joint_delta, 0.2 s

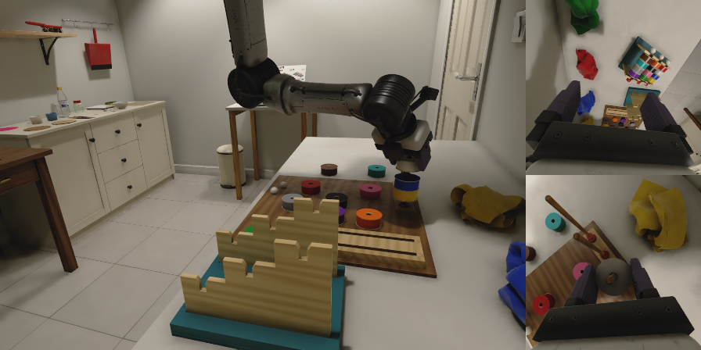R joints -24 10 -66 108 22 -87 94, -67 85 133, -56 32 -77, 50 87 0, 51. L joints 56 15 -41 79 45 -115 39, 606 135 402, 0 0 -100, 0 -100 0, 94. Torso joints 586. Base. Camera 654 6 356, -88 -31 -35, -32 95 -6

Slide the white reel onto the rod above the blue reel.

R504500504469505530482513
